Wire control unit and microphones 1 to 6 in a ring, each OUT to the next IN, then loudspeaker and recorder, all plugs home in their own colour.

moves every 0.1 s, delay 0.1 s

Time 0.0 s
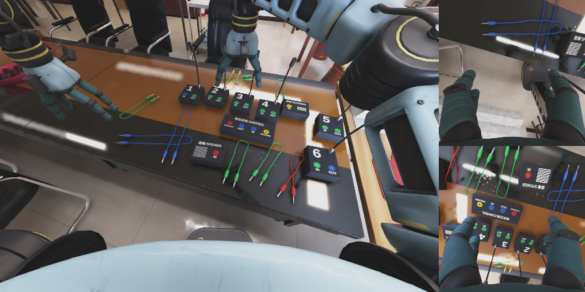C556 R518568360500600500400500505112t519434631i519566631m481566631r481434631e561526298 L411571329500600499600500495112t519566631i519434631m481434631r481566631e380533261 E502556

R501500498 L501499499
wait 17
R500501498500500501500t500501500i500499500m500499500r500501500 L502500499501499499500t500499500i500501500m500501500r500499500
R492509493498497506500t500512500i500488500m500488500r500512500 L507503504503495494500t500488500i500512500m500512500r500488500
R480520486495494512500 L513508512505490487500
R462534477491489521500t500511500i500489500m500489500r500511500 L520513525508481477500t500489500i500511500m500511500r500489500
R448544470488486530500t500510499i500490499m500490499r500510499 L525516536510474469500t500489500i500511500m500511500r500489500
R437544462485486539500t500511498i500490500m500490500r500510500 L524514544511468463500t500489498i500511500m500511500r500489500
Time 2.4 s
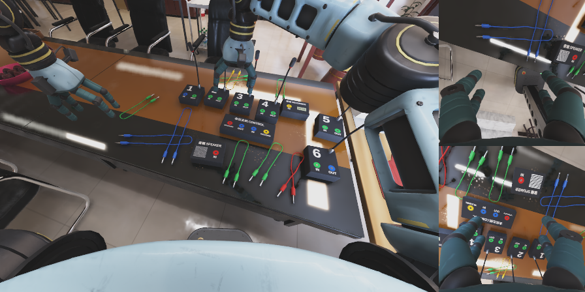C556 R513573357490599495400490500093t519446631i519555632m481555632r481445632e564529299 L414573332511599504599488504093t519554631i519445631m481445631r481555631e380535261 E502556

R433536457484487545500t500511493i500489495m500489495r500511495 L519510548510464462500t500489494i500511496m500511496r500489496
R436521456484491549500t500514486i500489489m500489489r500511489 L512504549509462461500t500487486i500511490m500511490r500489490
R443506458485496551500t500516483i500485484m500485484r500515484 L505499549509461462500t500484483i500514484m500514484r500486484
R454490465485502552500t500513486i500485484m500485484r500515484 L498494549508460462500t500487486i500515484m500515484r500485484
R466477473486507552500t500509490i500488487m500488487r500512487 L492490548507460462500t500490490i500512487m500512487r500488487
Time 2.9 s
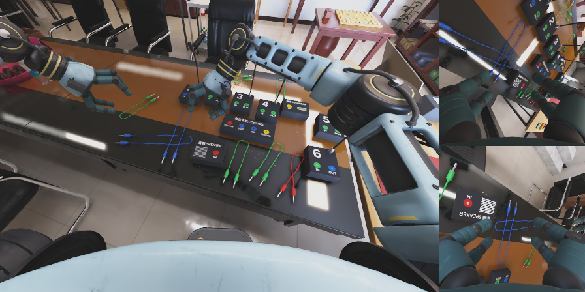C556 R486586341441576472423437492056t519466619i519538623m481538623r481462623e572548301 L423577351550581530570442541057t519535619i519461624m481461624r481539624e379541260 E502556

R481466485487512552500t500508495i500491491m500491491r500509491 L485486547506460462500t500492495i500509491m500509491r500491491
R495458496487517551500t500503498i500492495m500492495r500508495 L480483546506460462500t500493497i500508494m500508494r500492494
R513454509487522548500t500504500i500497498m500497498r500503498 L475480544506461461500t500497499i500507497m500507497r500493497
R528453519487526546500t500503500i500497499m500497499r500503499 L472478541506461460500t500497499i500502498m500502498r500497498
R545456529486530543500t500502498i500497498m500497498r500503498 L469477538505463459500t500499499i500501499m500501499
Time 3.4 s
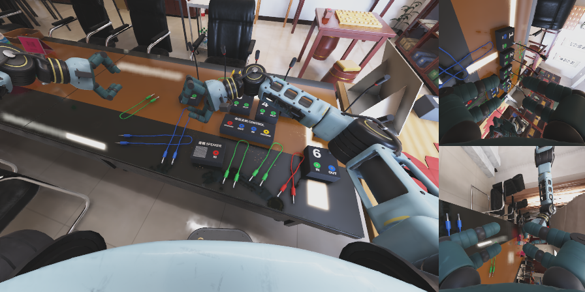C556 R476572336404515478481403513031t519477610i519523610m481523610r481477610e584571295 L418571371559549565505418557028t519521609i519477610m481477610r481523610e378545259 E502556

R559461536486534540500t500507496i500489494m500489494r500511494 L469476535505464458500t500496499i500504498m500504498r500496498
R572468540485536535500t500503498i500496498m500496498r500504498 L469475531505466457500t500499500i500501500m500501500r500499500
R580476541485536531500t500506498i500492496m500492496r500508496 L471477527505468457500t500497499i500505498m500505498r500495498
R576485535486532524500t500497502i500503503m500503503r500497503 L475481520504473461500t500501501i500500501m500500501r500500501
R568492529487527519500 L480486515503477465500
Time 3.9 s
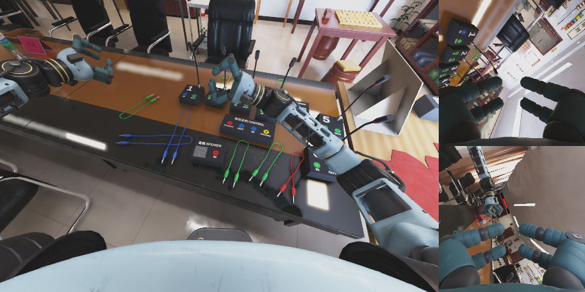C556 R498556350409465523540412525018t519483607i519517606m481517606r481483606e595590279 L406561386539515591436434539023t519519609i519480608m481480608r481520608e378547260 E502556

R559496523489524515500 L483489511502481470500t500502501
R562499522488524514500 L485491509502482468500
R573502523486527515500 L484491509503481463500
R584507523483530515500 L484494507504479456500
R591512521481532515500 L483498505504477452500
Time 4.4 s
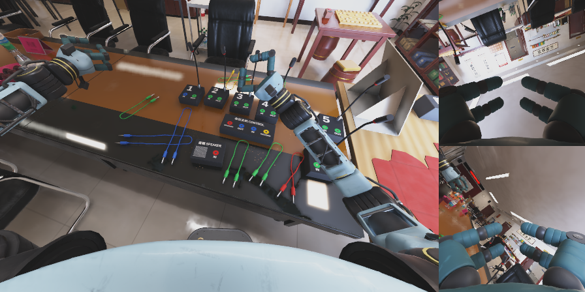C556 R524553361433454558566428520024t519480609i519519609m481519609r481481609e598599265 L399557393516500599406471516024t519520609i519480609m481480609r481520609e379556262 E502556

R594518517479533514500 L485504501504477450500
R595523512477532513500 L489509498503478449500
R594529507475531513500e506507468 L493515495502479449500
R592534501473531512500e511501471 L496521492501480449500
R590539493470530512500e516495472 L500526488500481449500
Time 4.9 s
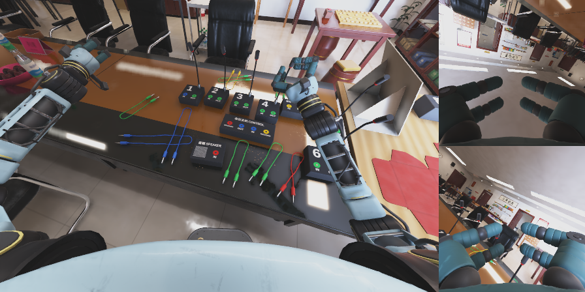C556 R561561369472467590584445506024t519480609i519520609m481520609r481480609e600605251 L393559394485498599408537487024t519520609i519480609m481480609r481520609e383571266 E502556

R587543486468529512500e520490473 L503530484499481449500
R581549478465527513500e524484474 L505534479497480450500
R574553469462525513500 L507538475495480450500
R565557460459522514500 L508541471494479450500
R556559450457519515500 L510543467493479450500
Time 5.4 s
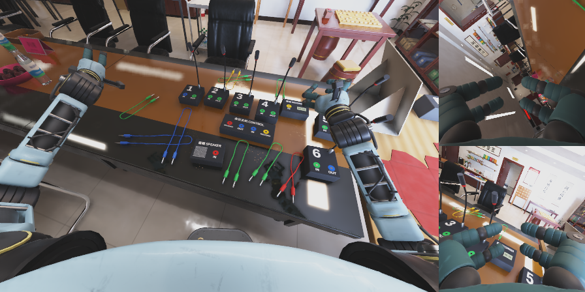C556 R595579364510508599592460494024t519480609i519520609m481520609r481480609e608600239 L392572387465520591459584466024t519520609i519480609m481480609r481520609e388582267 E502556

R544558440454516516500 L511544461492478451500e512521495
R532556431452512516500 L512544456490477452500
R519549422451508517500 L513543450488476453500
R509542415451503518500 L513543444486475454500
R501532415455500517500m500501500 L513540437485474455500
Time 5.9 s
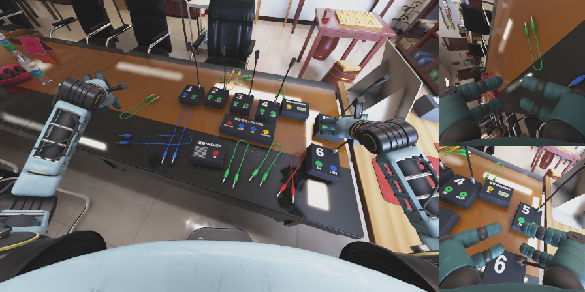C556 R612603340520565573597477494024t519480609i519520609m481519609r481480609e616590228 L396590372465556575531583453024t519520609i519480609m481480609r481520609e393591264 E502556

R496522422460497516500 L512538430483472456500
R493513435468495513500 L510535423481471458500
R494506452476495510500 L507533416479470460500e509519467
R495503468484496506500 L505528416479471464500e497507459
R497501482 L503522422480474471500e486495455
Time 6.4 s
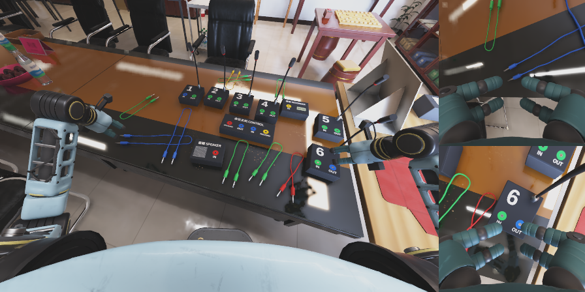C556 R610613311502594533600497503024t519480609i519520609m481520609r481480609e617588222 L400606344485586549585537462024t519520609i519480609m481480609r481520609e398601254 E502556

R499500491 L502514435483479478500e483488460
L501509451486485485500e485486468
L501504469491491490500e489488479
L501502484495495495500e493492489
L501500493
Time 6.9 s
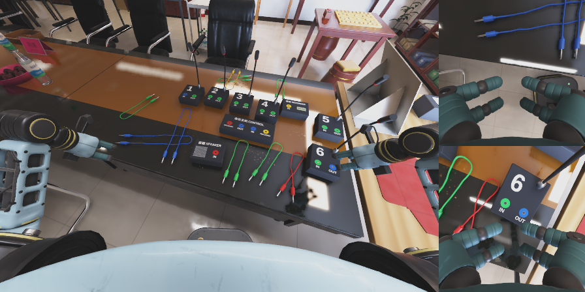C556 R610614307499597526600500505024t519480609i519520609m481520609r481480609e617587222 L401613319502596527599503484024t519520609i519480609m481480609r481520609e394599238 E502556

hold
hold
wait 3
R500499498
hold
hold
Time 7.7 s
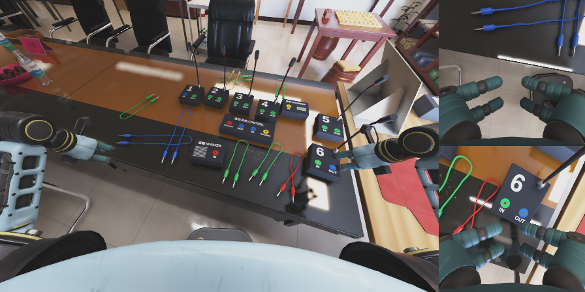C556 R610613307499597525600500505024t519480609i519520609m481520609r481480609e617587222 L401613317503597525599501485024t519520609i519480609m481480609r481520609e393597237 E502556

L500499498
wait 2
L500500499
R498500500 L502500500500501500500
R491499504500501500500 L513500502499503500500e491491502
R482499510501502500500e507492511 L526500504498506500500e482479505
R470499517501503500500 L544501508497510500500e472465512
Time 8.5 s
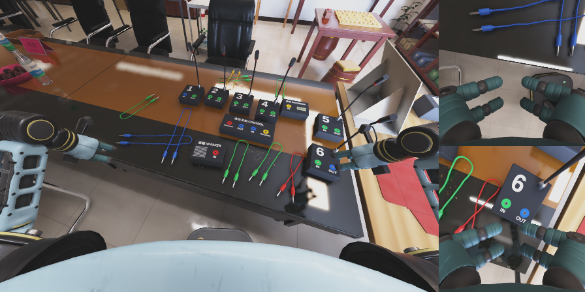C556 R608613308499597525600500505024t519480609i519520609m481520609r481480609e618587222 L403613317503597524599501484024t519520609i519480609m481480609r481520609e392597238 E502556

R461499523502504501500 L558502510497513500500e472460524
R457499525502504501500 L570503511496516500500e480466540
R457499525503504501500 L577503511495517500500e495482553
R462498522503504500500 L581503512495517500500e508493563
R469498518 L582502512495516501500e521502568
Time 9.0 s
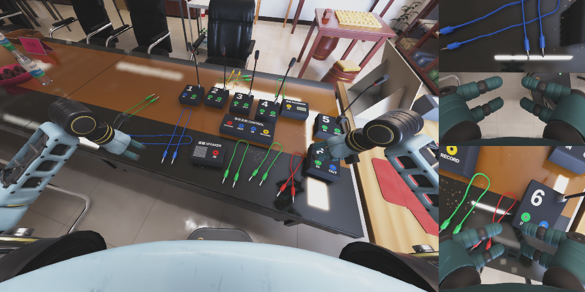C556 R594613317500596527600500500024t519480609i519520609m481520609r481480609e622582233 L428614321506598518594501466024t519520609i519480609m481480609r481520609e384585249 E502556

R477498513502503501500 L583501513496514501500e531502571
R484499509 L584501514496512501500e537498571
L584501514496508501500e543491571
L584501515496505502500e548485568
R498499500 L583501515496501502500e554481564
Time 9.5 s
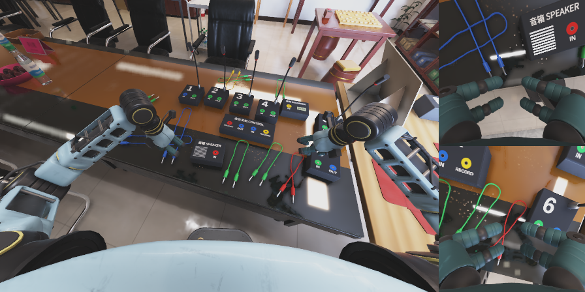C556 R586613321501596529600500496024t519480609i519520609m481520609r481480609e621582242 L460615326506599510587500451024t519520609i519480609m481480609r481520609e396585276 E502556

L582501515496498502500e562484556
L582501515496495502500e567483549
L581501515497493502500e572484541
L576501514497492501500e572486531
L570501513497492501500e569487522
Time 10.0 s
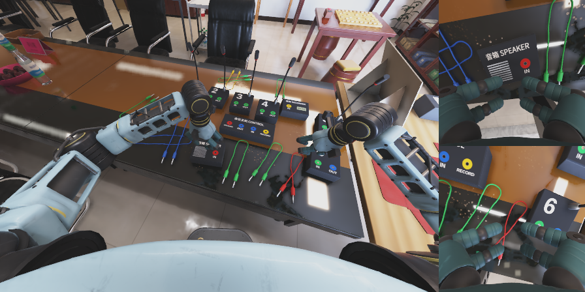C556 R585613322501596529600500496024t519480609i519520609m481520609r481480609e621582242 L492617332502600503589500455024t519520609i519480609m481480609r481520609e420579298 E502556

L559500510498493501500e561491513
L548500508499494500500e551492508
L534500505499496500500
L522499503
L512499501
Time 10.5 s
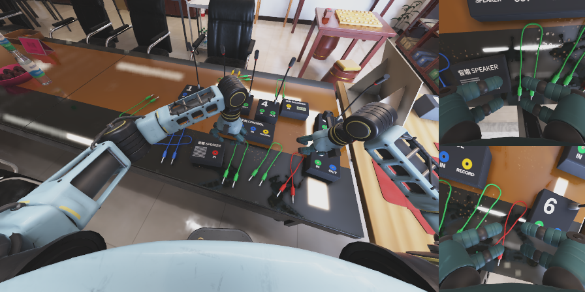C556 R585613322501596529600500497024t519480609i519520609m481520609r481480609e620582242 L513617336499600500593500463024t519520609i519480609m481480609r481520609e443575304 E502556

L505499500501499499500
hold
hold
L499500499500500500500
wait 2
L499499499 B500500499
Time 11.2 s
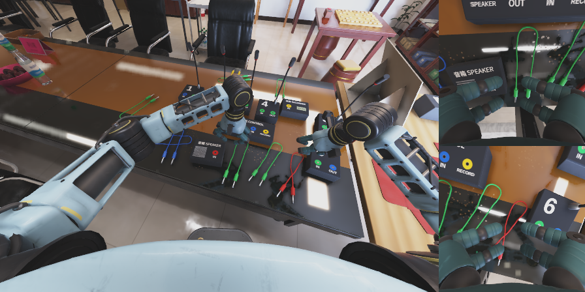C556 R585613322501596529600500497024t519480609i519520609m481520609r481480609e621582242 L515617336500600500593500464024t519520609i519480609m481480609r481520609e446574304 E502556

B502504493
B505510481
B508517467
B512523454
B515529443
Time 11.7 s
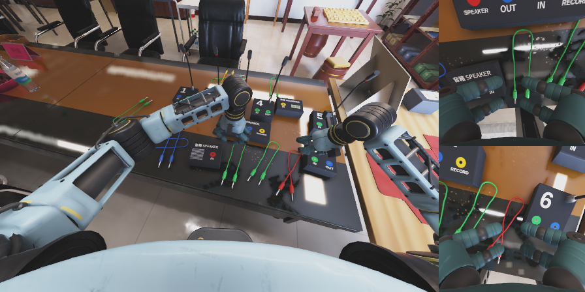C556 R585613322501596529600500497024t519480609i519520609m481520609r481480609e621582244 L515617336500600500593500464024t519520609i519480609m481480609r481520609e445574302 E502556

B517533435
B519536429
B520537425
B521538424
B520536427
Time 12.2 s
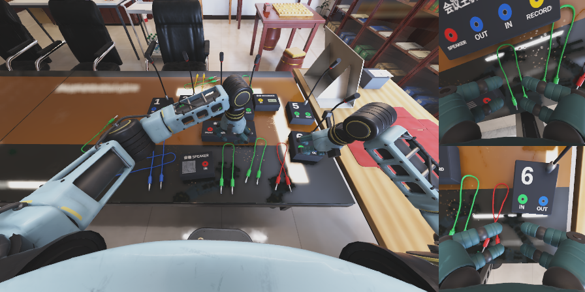C556 R585613322501596529600500497024t519480609i519520609m481520609r481480609e622582244 L515617336500600500593500464024t519520609i519480609m481480609r481520609e446574301 E502556

B518534432
B516530439
B513526449
L500499499 B510520461
B507513474
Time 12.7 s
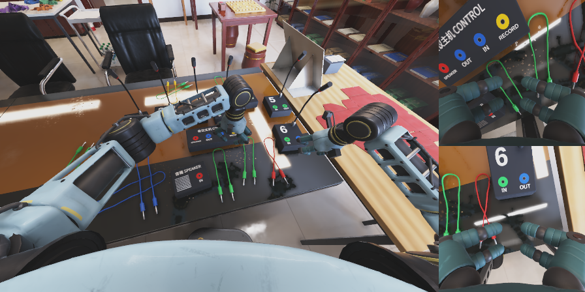C556 R585613321501596529600500497024t519480609i519520609m481520609r481480609e622582243 L515617336500600500593500464024t519520609i519480609m481480609r481520609e447574302 E502556

B503506488
hold
hold
hold
hold
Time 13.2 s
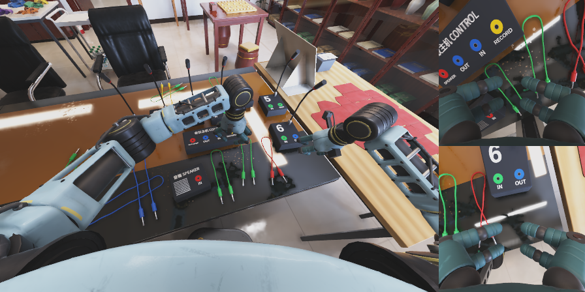C556 R585613322501596529600500497024t519480609i519520609m481520609r481480609e620582242 L515617336500600500593500464024t519520609i519480609m481480609r481520609e446574304 E502556

hold
R493506499497500500500 L505503493500497500500
R488513498494500500500 L512508486500493500500
R480523498490500500500 L520514478500489500500
R475529498487500500500 L524520473500486500500
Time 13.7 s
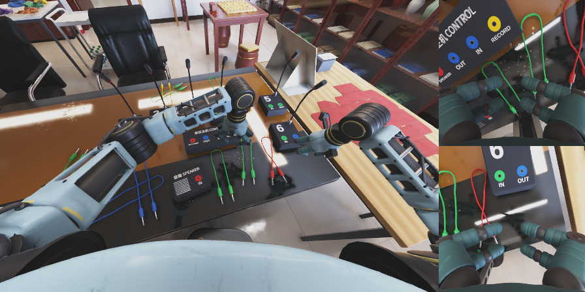C556 R583615321501597525600500497024t519480609i519520609m481520609r481480609e620583243 L517618334500600500595500468024t519520609i519480609m481480609r481520609e448575303 E502556

R471533499485499500500 L526526471500486500500
R471533498485499500500e479517528 L525529472500486499500
R474529498487499500500e484509525 L519530479500489499500
R479523498489500500500e487506520 L512529485500493499500
R485516498492500500500e490505515 L506523492
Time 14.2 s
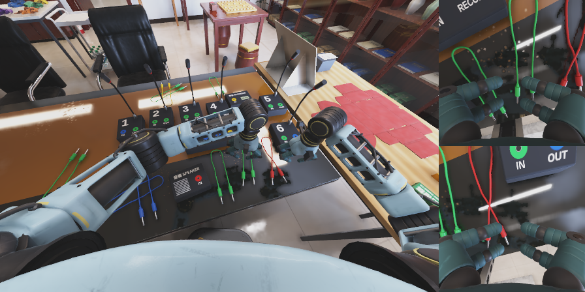C556 R573628321500600506600500497024t519480609i519520609m481520609r481480609e613590253 L527629324500600500599500485024t519520609i519480609m481480609r481520609e454581300 E502556

R489511498495500500500e491505510 L502516495
Re495503505 L500509498
R496502499499500500500
hold
hold
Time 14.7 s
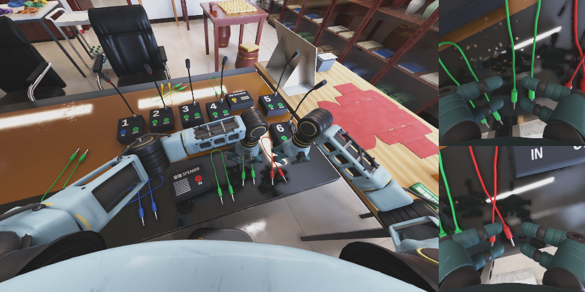C556 R570632320500600500600500497024t519480609i519520609m481520609r481480609e610592257 L528634323500600500599500487024t519520609i519480609m481480609r481520609e455584298 E502556

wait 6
L498499499
hold
hold
hold
hold
L500501499
L500503498
L500505497
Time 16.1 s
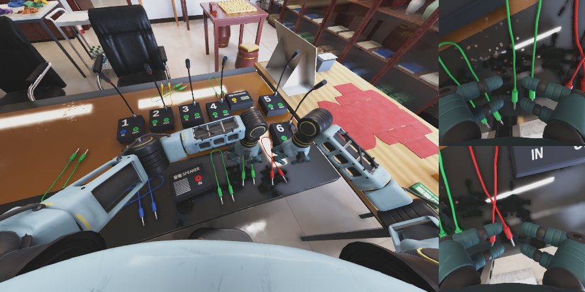C556 R570632320500600500600500497024t519480609i519520609m481520609r481480609e610592257 L528634323500600500599500487024t519520609i519480609m481480609r481520609e455584298 E502556

L500506496
L500506496
L500507497
L500507497
L500507497
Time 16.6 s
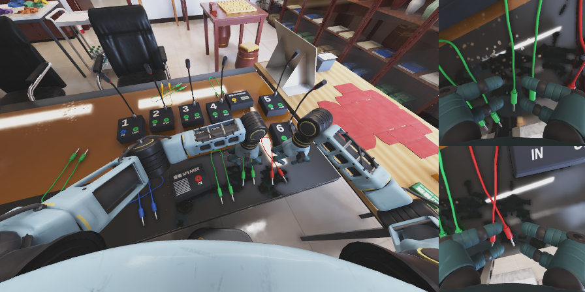C556 R570632320500600500600500497024t519480609i519520609m481520609r481480609e610592257 L528637322500600500599500487024t519520609i519480609m481480609r481520609e455585297 E502556

L500507497
L500507497
L500507497501500500500
L500507497
L500506497
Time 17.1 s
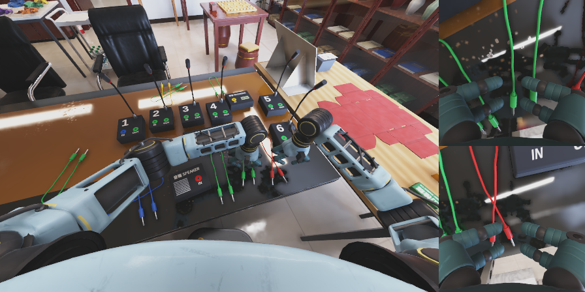C556 R570632320500600500600500497024t519480609i519520609m481520609r481480609e610592257 L528640321500600500599500487024t519520609i519480609m481480609r481520609e455586297 E502556

L500507497
L500507497
L500507497
L500507497
L500507497
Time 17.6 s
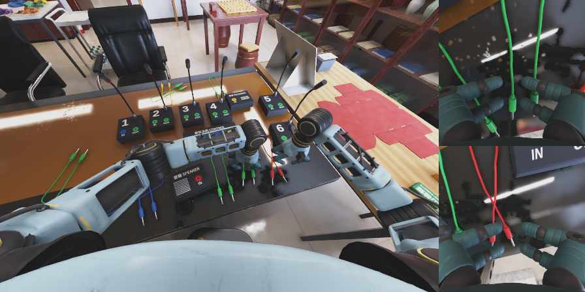C556 R570632320500600500600500497024t519480609i519520609m481520609r481480609e610592257 L529643320500600500599500487024t519520609i519480609m481480609r481520609e456587296 E502556

L500507498
L500507498500500500500
L499507499
L499506499
L499504499
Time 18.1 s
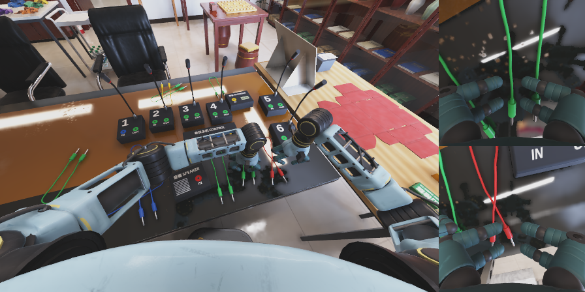C556 R570632320500600500600500497024t519480609i519520609m481520609r481480609e610592257 L529646319500600500599500487024t519520609i519480609m481480609r481520609e456588295 E502556

L499503499
L499503499
L499503499
L499503499
L499499499
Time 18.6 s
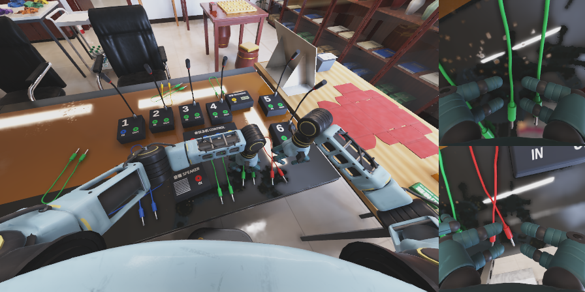C556 R570632320500600500600500497024t519480609i519520609m481520609r481480609e610592257 L529647320500600500599500487024t519520609i519480609m481480609r481520608e456589295 E502556

hold
hold
Lr500501501
Lr500501501
hold
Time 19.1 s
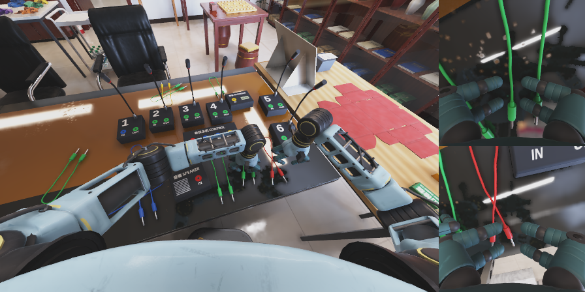C556 R570632320500600500600500497024t519480609i519520609m481520609r481480609e610592257 L529647319500600500599500487024t519520609i519480609m481480609r481520609e456589295 E502556

L499499500
L499499501
L499500502
L499501502
L499502502
hold
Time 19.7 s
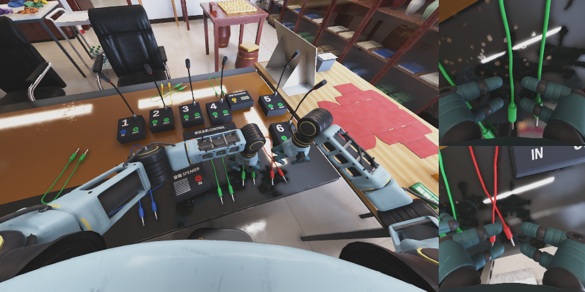C556 R570632320500600500600500497024t519480609i519520609m481520609r481480609e610592257 L529647320500600500599500487024t519520609i519480609m481480609r481520609e456589295 E502556

L500501500
hold
Lt500495500i500505500m500505500r500496501
hold
Lt500495500i500505500m500505500r500496501
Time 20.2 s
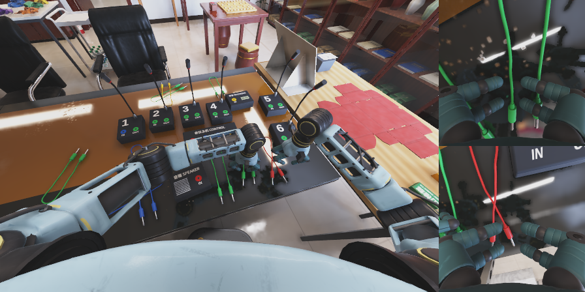C556 R570632321500600500600500497024t519480609i519520609m481520609r481480609e610592257 L529647321500600500599500487020t519518609i519482609m481482609r481518608e457589295 E502556

Lt500495500i500505500m500505500r500496501
Lt500495500i500505500m500505500r500496501
Lt500495500i500505500m500505500r500496501
Lt500495500i500505500m500505500r500495500
Lt500495500i500505500m500505500r500495500
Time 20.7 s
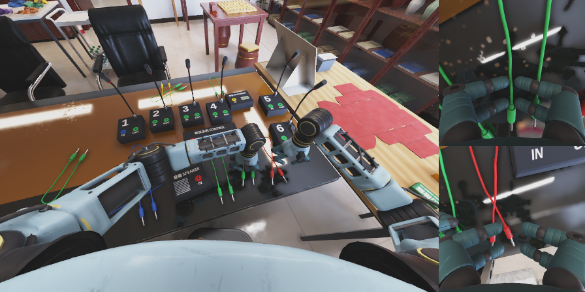C556 R570632320500600500600500497024t519480609i519520609m481520609r481480609e610592257 L529648321500600500599500487005t519510609i519489609m481489609r481512609e457589295 E502556

Lt500495500i500505500m500505500r500495500
Lt500495500i500505500m500499500r500501500
Lt500495500i500505500m500499500r500501500
Li500503499
Lt500497497i500505496m500506497r500494497
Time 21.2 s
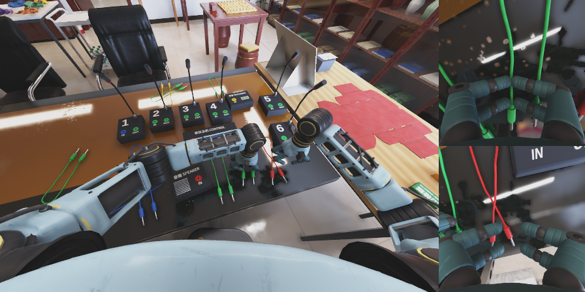C556 R570632321500600500600500497024t519480609i519520609m481520609r481480609e610592257 L529647321500600500599500487000t519505610i519492610m481490609r481510609e457589295 E502556

Lt500494494i500510492m500511493r500489493
Lt500492492i500514489m500513490r500487491
Li500513490m500512491
hold
hold
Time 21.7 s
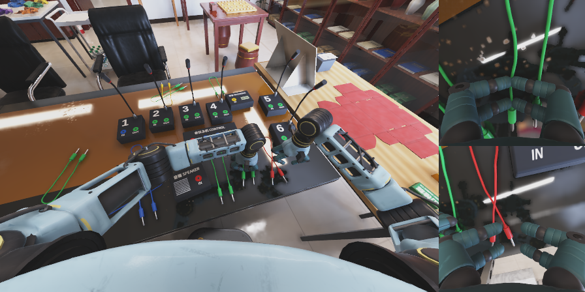C556 R570632320500600500600500497024t519480609i519520609m481520609r481480609e610592257 L529648321500600500599500487000t519505609i519493609m481493608r481507608e457589295 E502556

L499498499
L498488499500501500500
L496475500500503500500t500494495i500511492m500509493r500491493
L490466503500510500500t500496497i500507495m500506496r500494496
L483464507500518500500i500506496m500505497r500496497
L476469510500526500500i500507495m500506496r500494496
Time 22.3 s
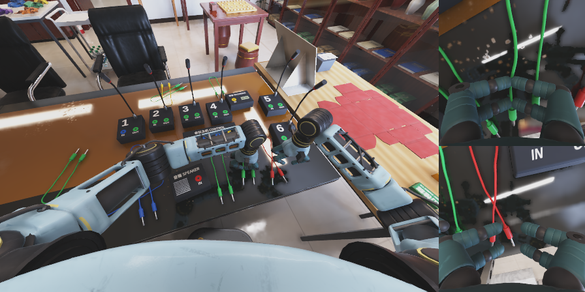C556 R570632320500600500600500497024t519480609i519520609m481520609r481480609e610592257 L528642321500600500599500483000t519505609i519493609m481493608r481507608e455587296 E502556

R497499499 L472476512500532500500t500495496i500509494m500507495r500493495
R488495496e501496506 L469484512500535501500t500494495i500510493m500509494r500492494
R476491493e501491512 L468488512499536501500t500493495i500511492m500510493r500491493e473487509
R460486488e497491519 L467491512499536501500t500493494i500512491m500510492r500490492e472487507
R448483485500501500500e490493526 L467492512499535500500m500511491r500489491e472487506
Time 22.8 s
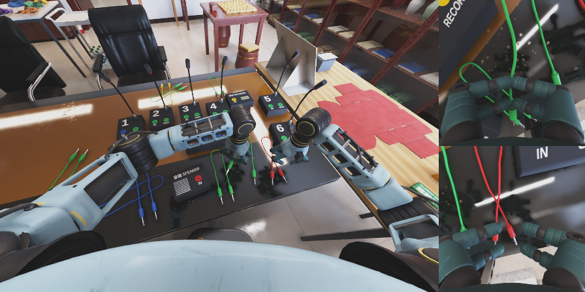C556 R567631320500600500600500497024t519480609i519520609m481520609r481480609e610591258 L518633326500600500584500445000t519505609i519493609m481493609r481507609e445583300 E502556

R441484482e481500528 L468493510500534500500
R441487482e477502529 L471493509500531500500t500492494
R450497484e480502523 L475494507500526500500
R463507488e484503515 L480495505500521500500
R477512492e490504507 L486496504500515501500
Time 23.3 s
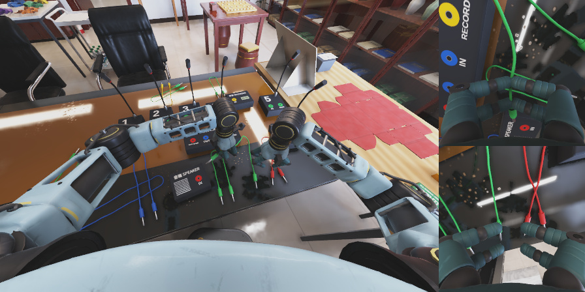C556 R546626314501600500600499496024t519480609i519520609m481520609r481480609e604590269 L506630330500600500551500414000t519505609i519493609m481494608r481506608e435578302 E502556

R488513496500500501500 L490497502500510501500t500493495i500510492m500509493r500492494
R496509498 Lt500495497i500507495m500505496r500495497
Lt500496497i500506496m500504497r500496497
hold
hold
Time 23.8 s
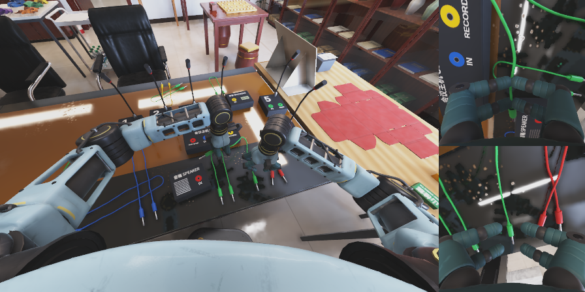C556 R540630313500600500600500496024t519480609i519520609m481520609r481480609e602591270 L502629331500600500538500408000t519505609i519493609m481494609r481506608e432577302 E502556

hold
hold
hold
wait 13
R498505501500497500500t500503500i500496500m500496500r500504500
R496512503500494500500t500501500i500498499m500498499r500502499
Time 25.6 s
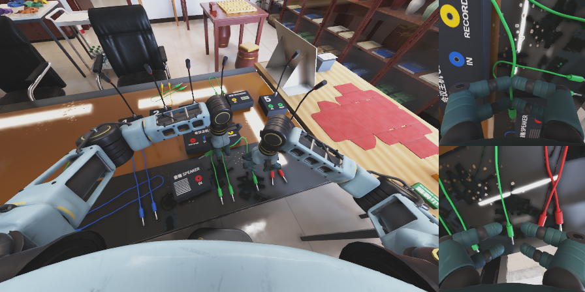C556 R541630313500600500600500496024t519480609i519520609m481520609r481480609e602591270 L502629331499600500539500408000t519505609i519493609m481493609r481507609e432577302 E502556

R493524506500489500500t500504498i500494497m500494497r500506497
R491533508500486500500t500501499i500498499m500498499r500502499
R493535507500488500500t500504498i500494497m500494497r500506497
R495532504501492500500t500500501i500499501m500499501r500501501
R498525501t500503499i500495498m500495498r500505498
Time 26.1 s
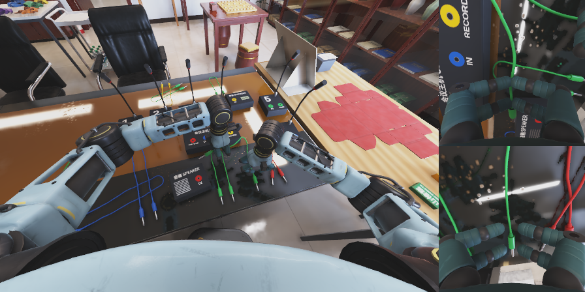C556 R538640315500600499600500509016t519483608i519515607m481515607r481485607e599593270 L502629331499600500539500408000t519505609i519493609m481493609r481507609e432577302 E502556

R499518500t500500501i500503502m500502502r500497502
R500512499t500500501i500503502r500497502
R500508499
hold
hold
